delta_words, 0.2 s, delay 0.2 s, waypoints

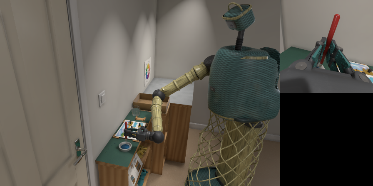R -89 811 1213, -96 0 27, 27 0 96, 12. Camera 944, 0 38 92, 100 -1 0

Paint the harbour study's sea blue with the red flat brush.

R left 2 down 8 near 6 tipaway 0 close 12
